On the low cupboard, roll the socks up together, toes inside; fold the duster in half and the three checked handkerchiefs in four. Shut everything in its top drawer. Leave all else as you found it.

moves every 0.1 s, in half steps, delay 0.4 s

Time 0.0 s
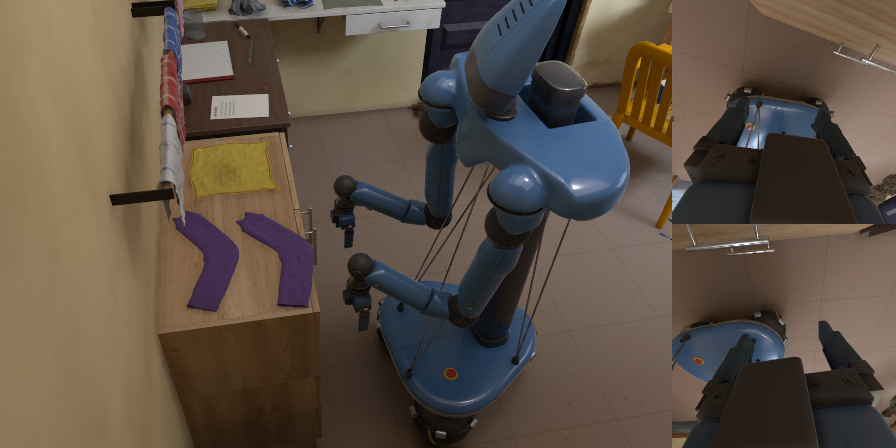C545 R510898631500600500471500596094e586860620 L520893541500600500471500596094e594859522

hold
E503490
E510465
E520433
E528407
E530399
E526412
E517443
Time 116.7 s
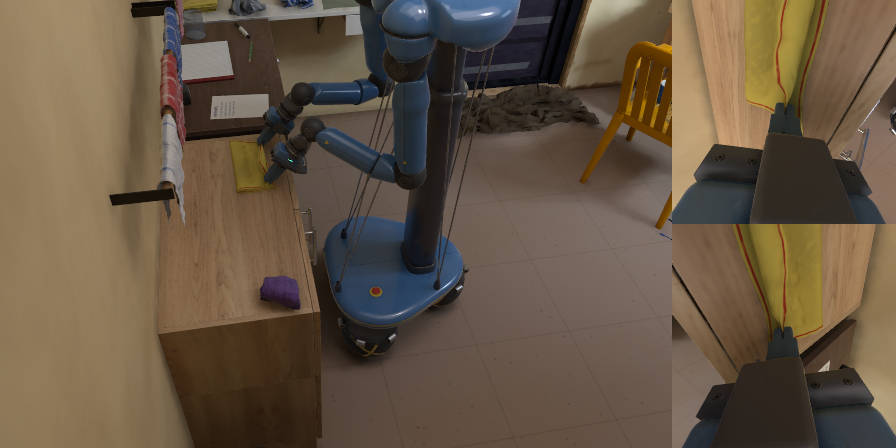C545 R437829673437577489425436486002e541799722 L448829625437577489576564514003e557800602

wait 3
R502502502 L506502501
R505502505500500500511 L510502500500500502510
R506502503 L509502498
hold
hold
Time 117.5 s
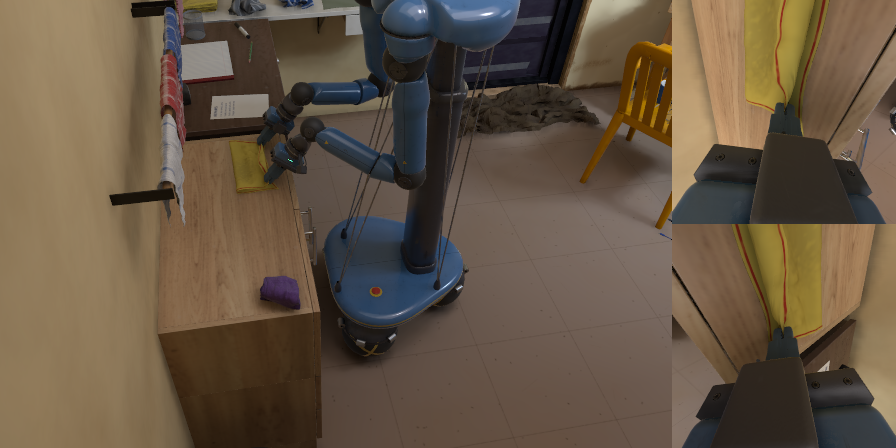C545 R437828673437577489425436486002e541799722 L448829625437577489576564514003e557800602

hold
hold
hold
hold
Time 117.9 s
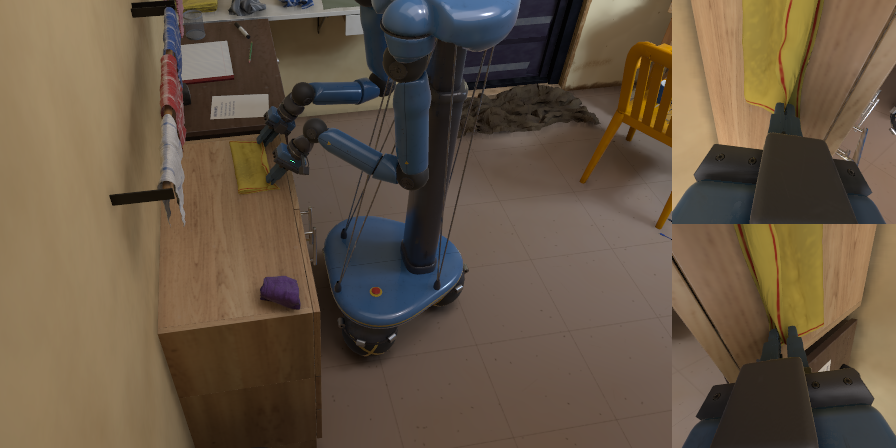C545 R438829674437577489425436486013e542799722 L449829625437576488575564514008e558800601

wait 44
R502500502
R508500503 L508500501
R515500505 L516500501
R521500506 L522500502
R525500507 L526500503
R529498507 L530498503
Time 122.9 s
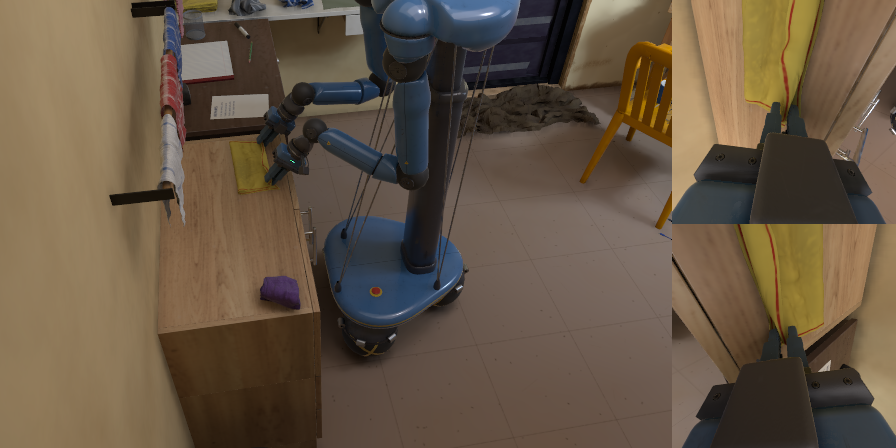C545 R438829674437577489425436486013e542799722 L449829625437576488575564514013e558800601

R529494507 L530494503
R527482507 L528482503
R521468506 L522468502
R513450504 L516452499
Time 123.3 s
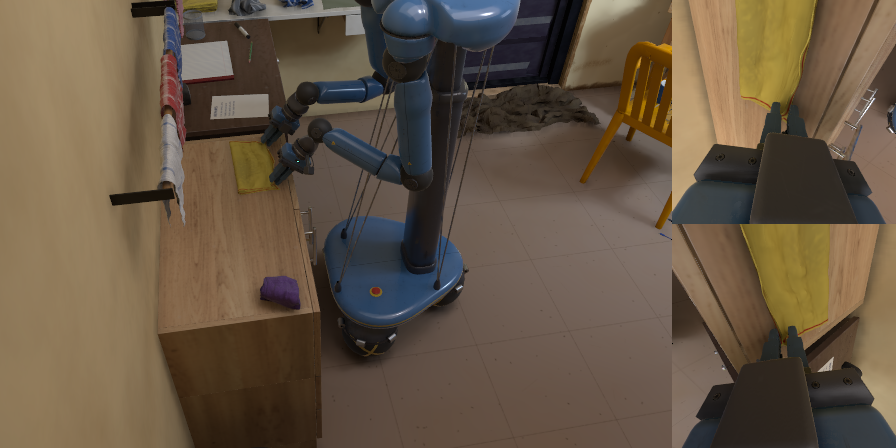C545 R442829675437577489425436486013e546798725 L453829625437576488575565514013e562799599

R507444505 L509444498
R502462502 L502462500
hold
hold
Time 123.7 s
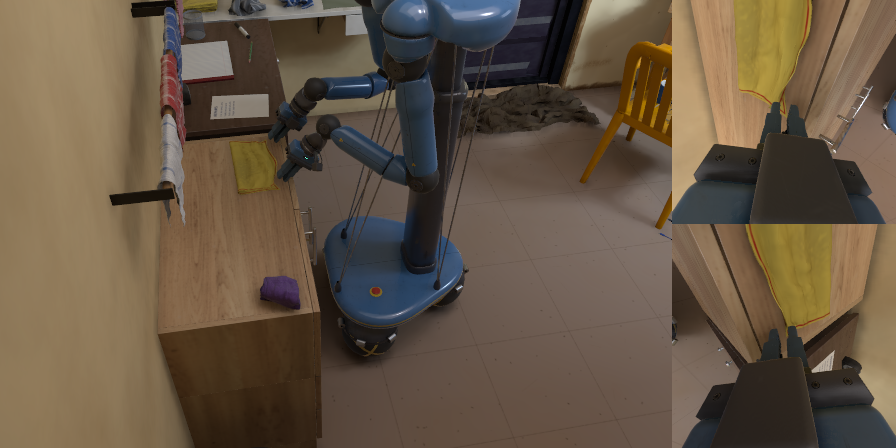C545 R448826677437577489425436486013e549796729 L459826626436576488575565514013e565798596

hold
R482504497503500484487 L481504494503500484487
R465510494505500470500 L464508487505500470500
R457514492506500467500 L456512486506500465500
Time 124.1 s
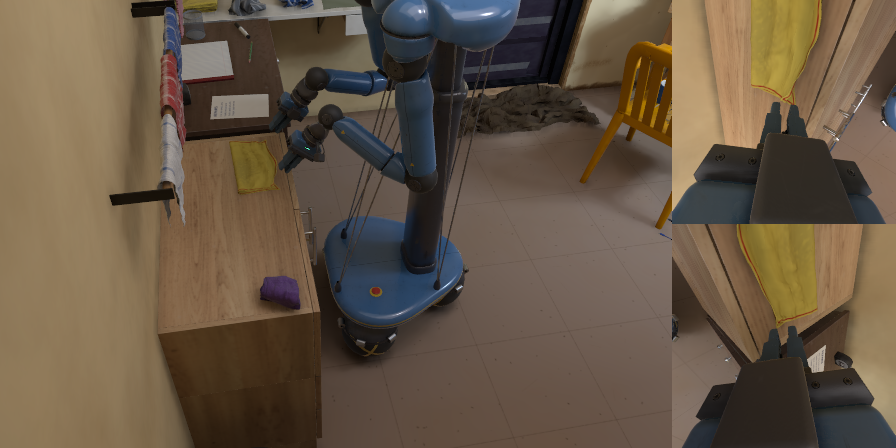C545 R449817678437577489425436486013e548796728 L461817626437576489575564514013e564798596

R459516492506500465500 L457516488506500465500
R464516495506500465500 L463516489506500467500
R470516497506500469500 L469516490506500469500
R470520495505502472500 L469520490505500472500
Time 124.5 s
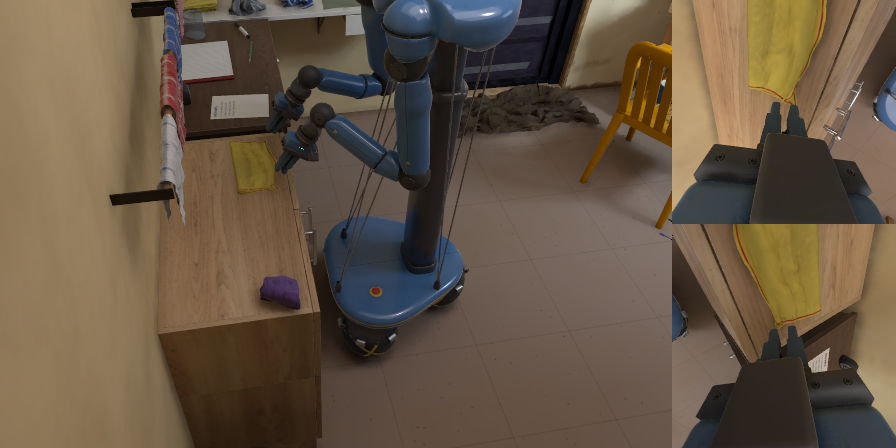C545 R446818677445583490418444485013e541799721 L457818625445583490582556515013e557800602

R469524494504500476500 L467524490504500476500
R476526498504500480500 L475526491504500480500
R488528500503500484500 L489528496503500484500
R502524502502500490500 L504526499502500490500
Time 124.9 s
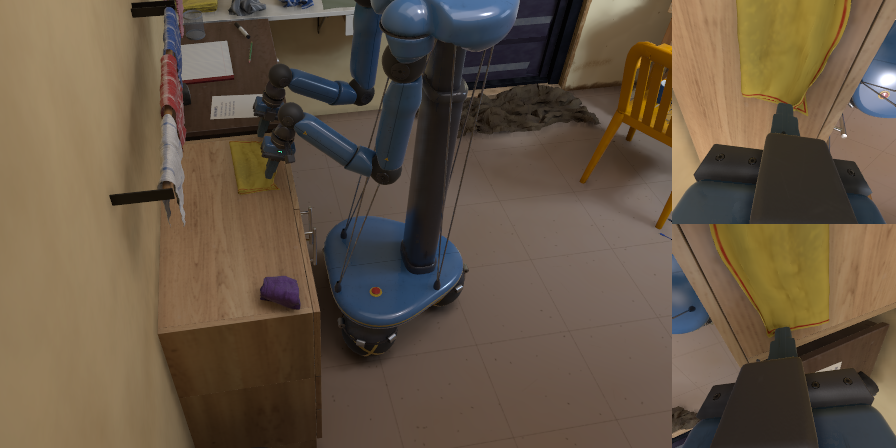C545 R438822676466594494408465483000e521800710 L449822623466594494592535517000e537800608

R513518504501500494500 L514520499501500494500
R519510506 L520510500
R519504506 L522504502
R519502506 L526502503
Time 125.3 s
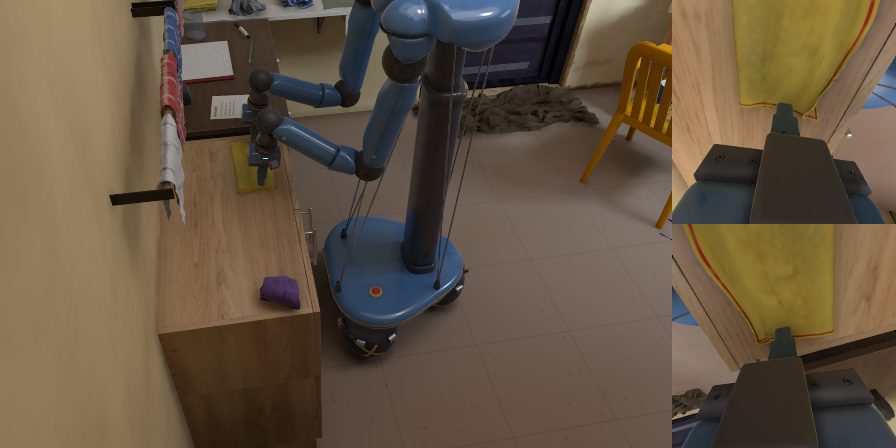C545 R432827675483598497403483482000e510799706 L443827621483598497597517518000e526798610

R521502506 L528500503
R521500506 L528500503
R521500506 L528500501
R523500508 L528500501
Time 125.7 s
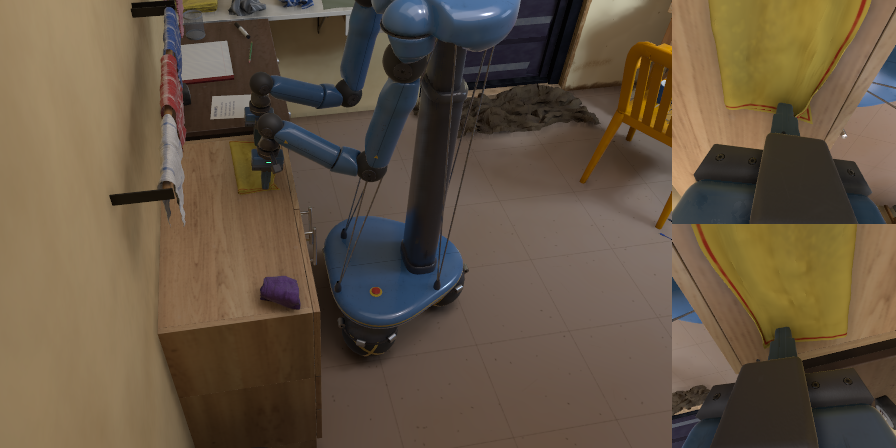C545 R435831676487599498403487482000e513799707 L447831621487599498598513518000e529799609

R523500508500500502500 L528500503500500502500
R525502509 L528500503
R525500507500500502500 L528498501
R523500506 L526500501500500502500
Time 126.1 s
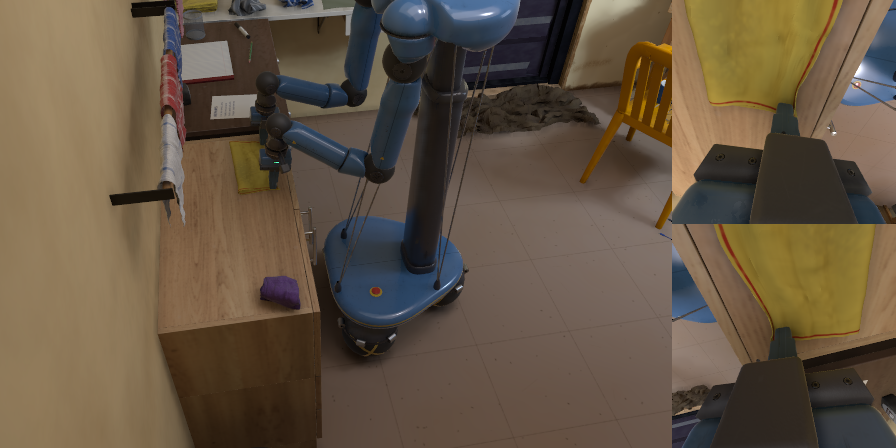C545 R439831677487599498403486482000e517800709 L452831621487599498597514518000e535800608

R519498506499500504500 L520498502499500504500
R514488503497500514500 L512488502498500512500
R510474502496500524500 L506476503496500524500
R506458501495500528500 L504460501495500530500
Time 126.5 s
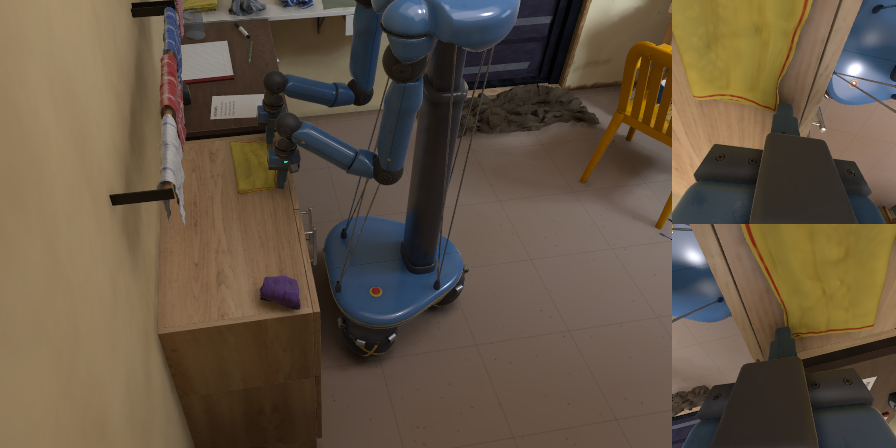C545 R445831679485599497403485482000e523801711 L459831622486599498597515518000e541800607

R506450501495500526500 L504450501495500528500
R502468500497500518500 L502466500497500516500
R500490500 L498490500
hold
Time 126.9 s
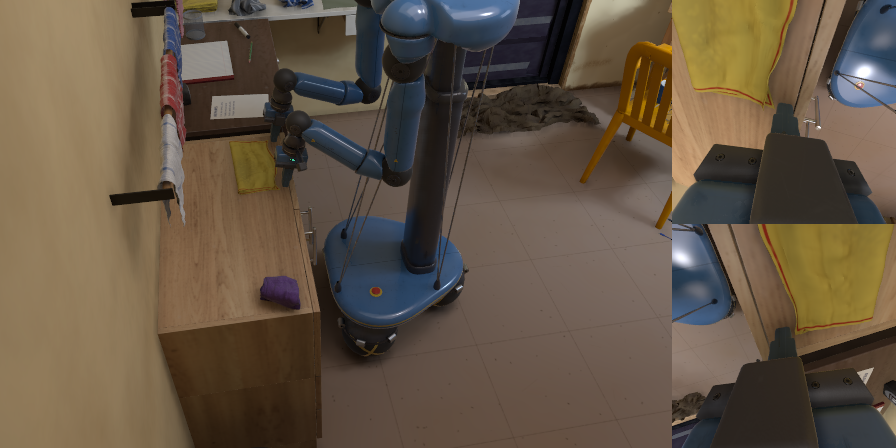C545 R449829680476597496405475482000e531800715 L462829622476597496595525517000e549801606

hold
hold
hold
L502498500
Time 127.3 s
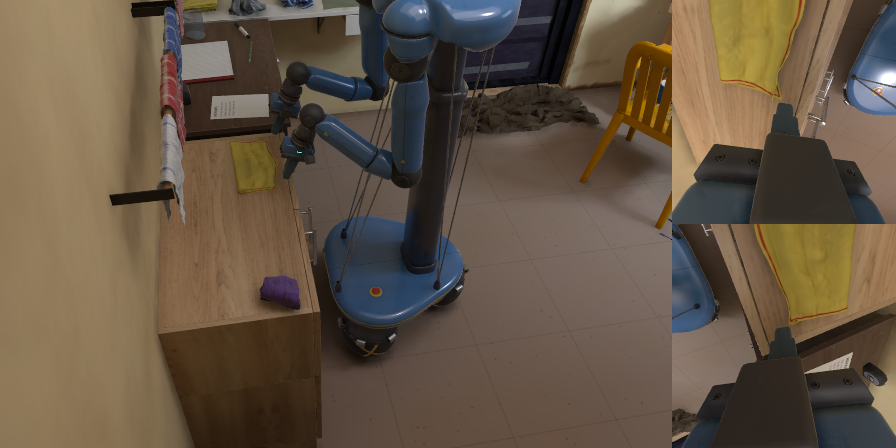C545 R450822680463593493409462483000e536800718 L463821622463593494591537517000e553800604

L502500500
R500502500
hold
hold
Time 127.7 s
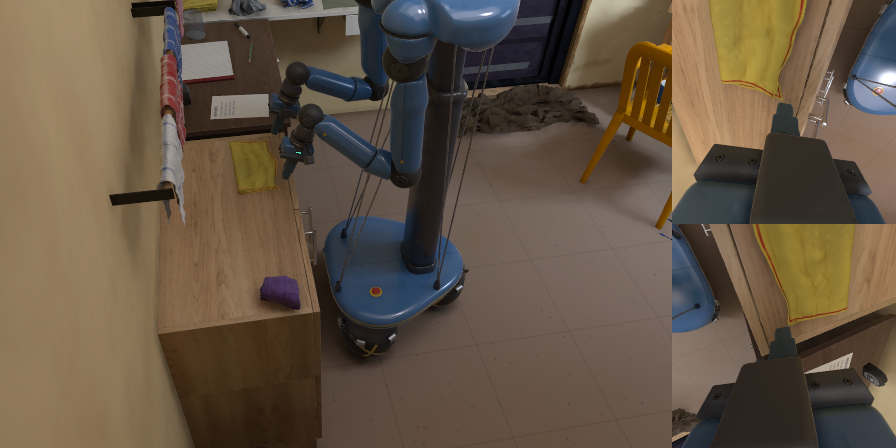C545 R449822680463593493409462483000e536800718 L462822622464593494591537517000e553800604

hold
R500496500 L502496500
R500488500e500490500 L500488500e502488500
R500478500e500476500 L500478500e502476500
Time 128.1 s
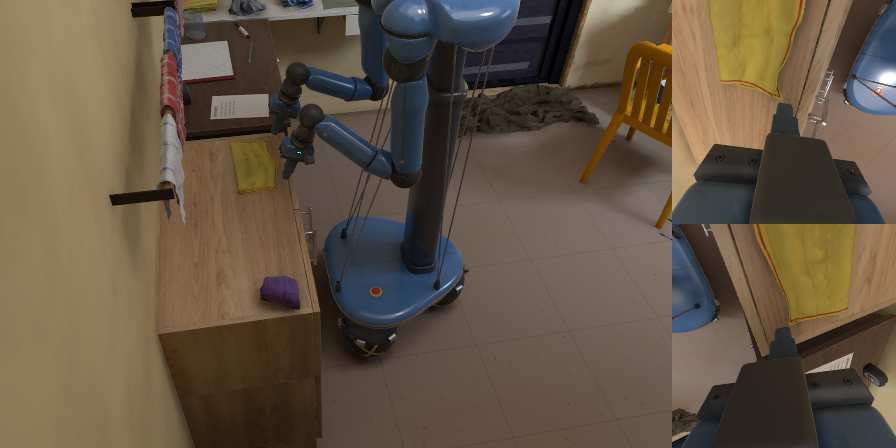C545 R449822680463593493409463483000e536800718 L463822622464593494591537517000e553800604

R500468500e500466500 L500468500e502466498
R502458500e498462500 L502458500e500462500
R502448500e496460497 L500448500e496460501
R500450500e496460497 L500452500e496460501
R500458500e498460500 L500458500e500460500
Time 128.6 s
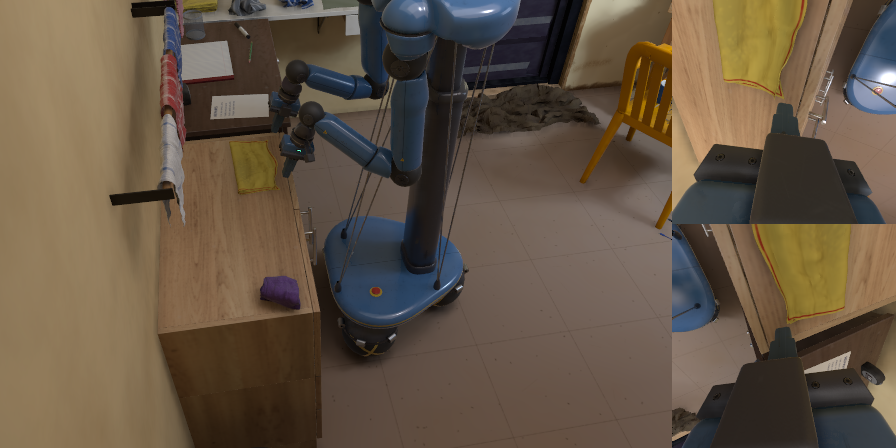C545 R449819680463593493409462483000e536797718 L463819622464593494591537517000e553798604

R500462500e500460500 L500460500e502460500
R500460500e500460500 L500460500e500460500
R500462500e500460500 L500462500e502460500
R500460500e500460500 L500460500e502460500
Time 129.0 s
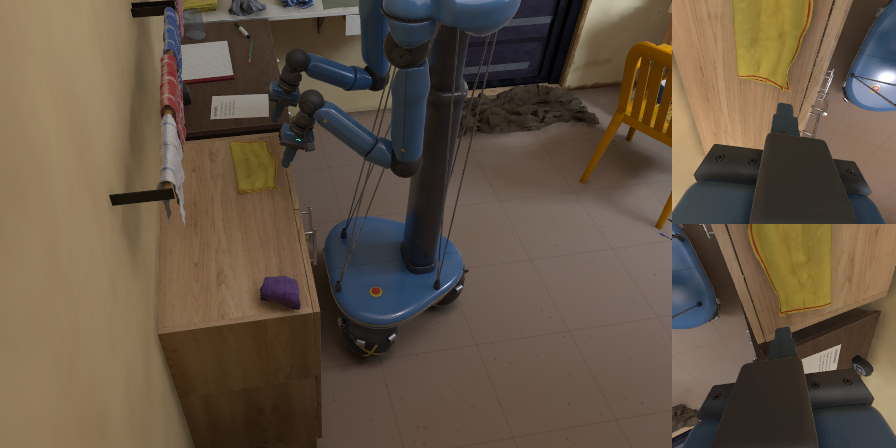C545 R450809680463593493409462483000e535789717 L463809622464593494591537517000e553789604

R500458500e498460500 L500458500e500460500
R500460500e500460500 L500462500e502460500
R500462500e500460500 L500462500e502460498
R500462500e500460500 L500460500e502460500
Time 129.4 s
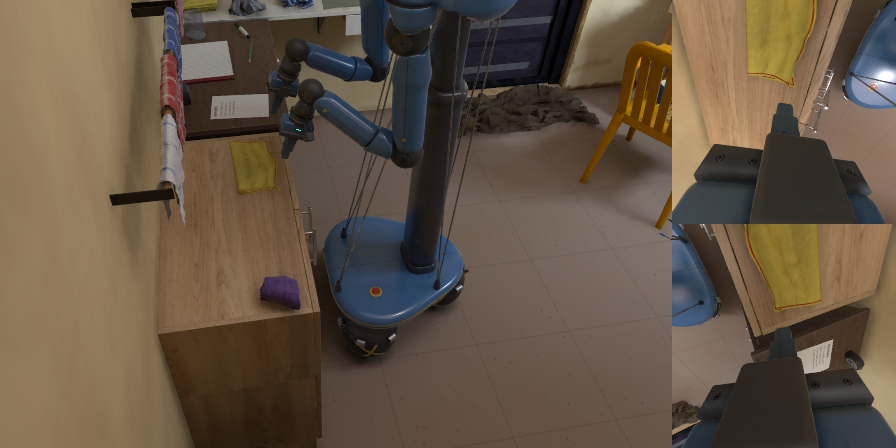C545 R450801680463593493409463483000e535780717 L463801622464593494591537517000e553780604

R500458500e498460500 L500458500e500460500
R500460500e500460500 L500460500e502460500
R500460500e500460500 L500460500e500460500
R500460500e500460500 L500460500e502460500
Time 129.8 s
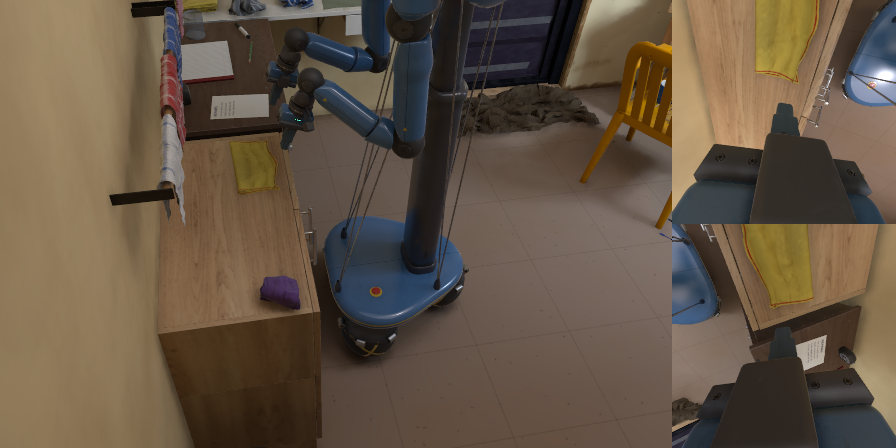C545 R450791680463593493409463483000e535771717 L463791622464593494591537517000e553771604

R500460500e500460500 L500460500e502460500
R500466500e502460500 L500466500e504460499
R500476500e506462503 L500476500e507462497
R502486500e504476503 L500486500e506476499
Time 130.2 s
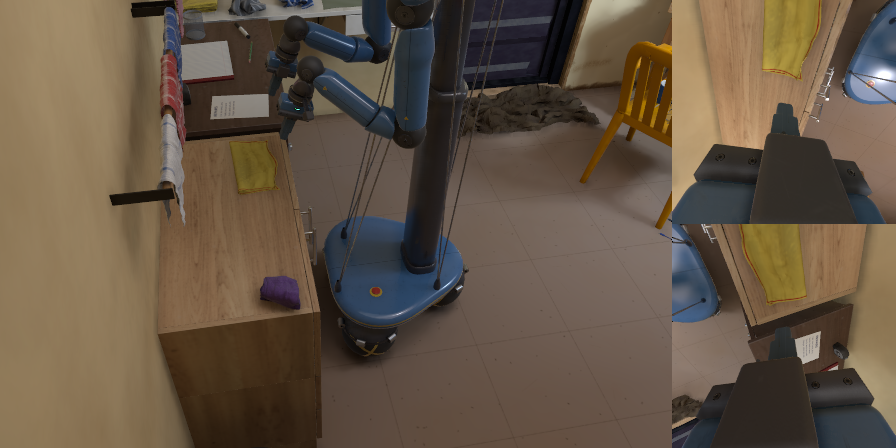C545 R450782680463593493409463483000e535762717 L463782622464593494591537517000e553762604

hold
hold
L500498500
hold
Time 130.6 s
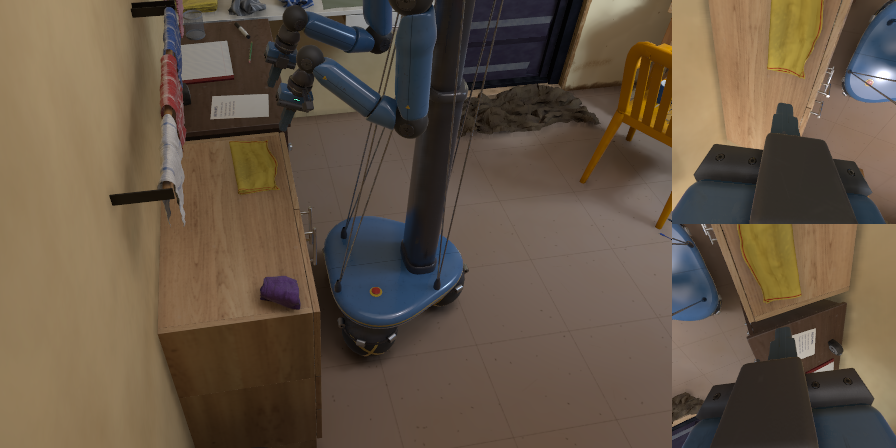C545 R449775680463593493409463483000e536753717 L463775622464593494591537517000e553753604

hold
B498498500
B493491500
B486482500
R503498507 B480475501
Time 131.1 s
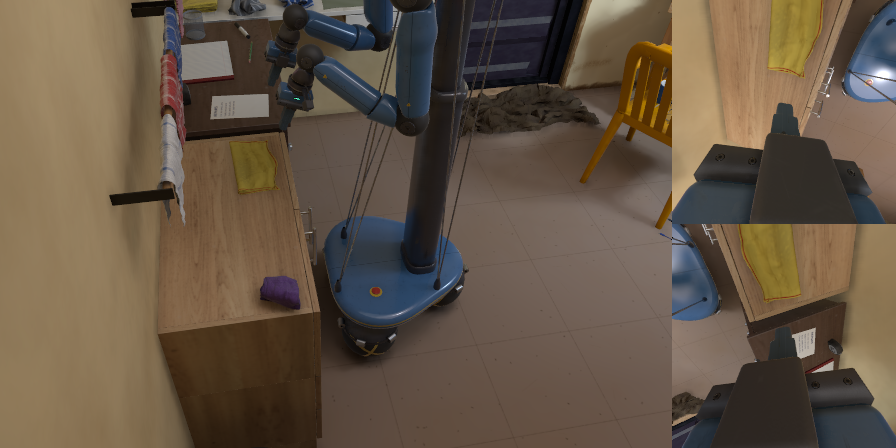C545 R450774680463593493409463483000e536752718 L463774622464593494591537517000e554753604

B477471501
B477471501
B480474500
B485481500
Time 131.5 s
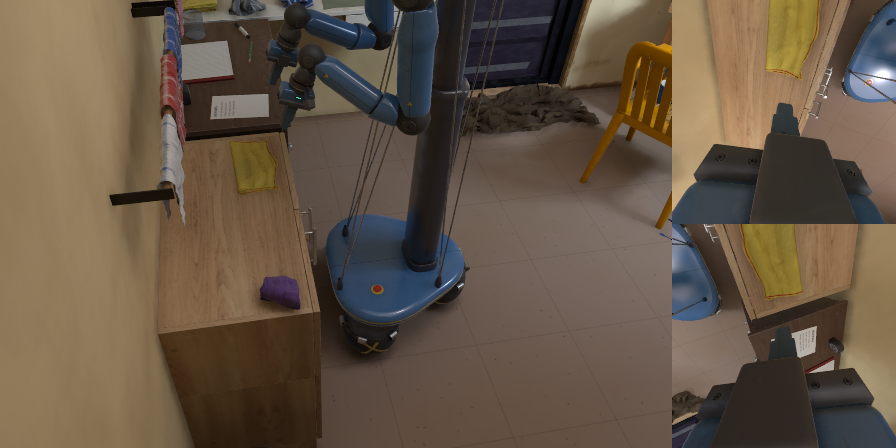C545 R451775683463593494409463483000e538752722 L464775625464593494592537517000e556753608

B492490500
hold
hold
hold
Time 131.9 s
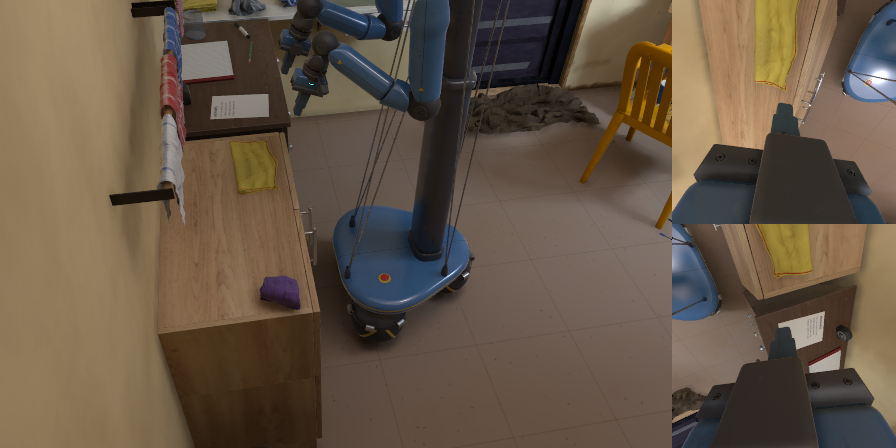C545 R459774697463593493409462483000e546752736 L472774640463593493591537517000e564753622

hold
hold
hold
hold
